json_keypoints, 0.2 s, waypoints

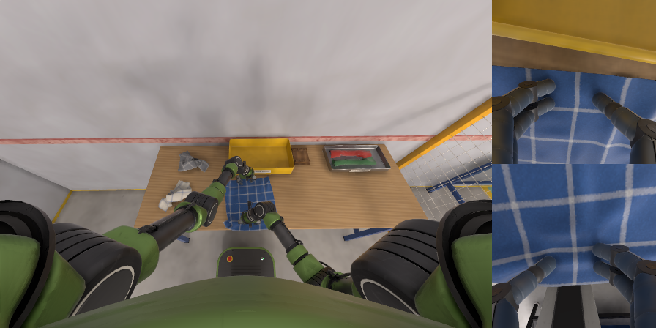R 309 -21 18, 0 -2 -100, 9 -100 2, 41, tips 0 -29 145, 12 29 147, -12 29 147. L 563 -2 17, 0 2 -100, 9 -100 -2, 42, tips 0 30 145, 12 -29 146, -12 -29 147. Base. Head 0 58. Camera 101 -1 978, 53 0 -85, 0 -100 0
{"right": {"points": [309.2, -18.3, 137.6, 306.7, 9.7, 16.9, 312.0, -51.3, 18.2], "thumb": [0.0, -29.1, 145.3], "index": [11.5, 29.2, 146.9], "middle": [-11.5, 29.3, 147.0]}, "left": {"points": [562.8, -4.8, 137.3, 565.5, -32.9, 16.7, 560.1, 28.6, 18.1], "thumb": [0.0, 29.8, 145.0], "index": [11.5, -29.1, 146.3], "middle": [-11.5, -29.1, 146.6]}, "base": [0.0, 0.0, 0.000], "head": [-0.001, 1.014]}

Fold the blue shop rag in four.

{"right": {"points": [308.8, -19.0, 133.5, 306.0, 8.7, 12.6, 311.4, -53.2, 14.4], "thumb": [0.0, -30.0, 145.8], "index": [11.5, 29.8, 147.0]}, "left": {"points": [561.7, -4.6, 133.7, 564.5, -32.2, 12.9, 559.1, 29.5, 14.6], "thumb": [0.0, 30.9, 144.7], "index": [11.5, -29.5, 146.4], "middle": [-11.5, -28.9, 146.6]}, "base": [0.0, -0.1, 0.000]}
